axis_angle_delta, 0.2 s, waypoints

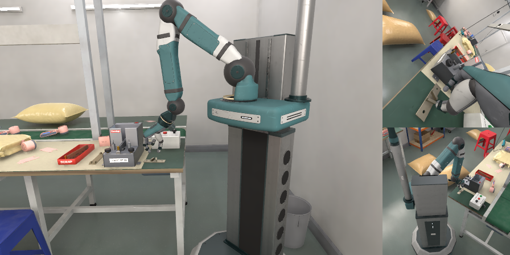R 251 -322 57, -13 -12 -99, 68 -73 0, 16, tips 15 25 124, 16 68 125, 6 43 74. Base. Camera 787 543 419, -64 -72 -25, -74 67 -2

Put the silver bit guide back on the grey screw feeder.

position: 0.0 0.1 -0.1; rotation: 0.36 -0.71 0.61 0.1; gripper: 2.0; thumb: 0.0 -0.3 0.1; index: 0.0 0.3 0.0; middle: 0.0 0.0 0.1
base: 0.0 0.0 0.0
